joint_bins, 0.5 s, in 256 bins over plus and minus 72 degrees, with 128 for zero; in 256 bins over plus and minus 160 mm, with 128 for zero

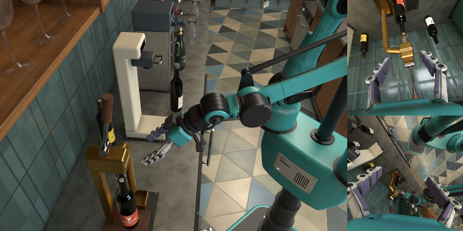R joints 32 -14 38 0 90 -32, 217 -294 832, 0 0 -100, 0 100 0, 116. L joints -33 26 114 12 45 -17, 628 -251 491, 51 -50 -70, 71 71 1, 83. Torso joints 459. Camera 924 252 1151, -46 -58 -67, -79 62 0

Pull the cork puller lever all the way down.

128 128 128 128 128 128 255 131 125 96 137 130 114 158 128
